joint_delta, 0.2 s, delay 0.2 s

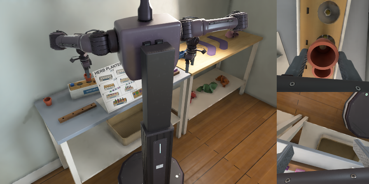R joints 69 101 -91 128 -70 -10 71, 278 -401 197, 0 0 -100, -70 72 0, 110. L joints 81 46 -102 75 -70 -1 36, 532 312 147, -1 0 -100, 99 12 -1, 55. Torso joints 869. Base. Camera -915 316 985, 78 -21 -59, -29 -96 -4

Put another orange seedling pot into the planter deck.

R500500500499500500500500 L497489500485504501497492 B500500500
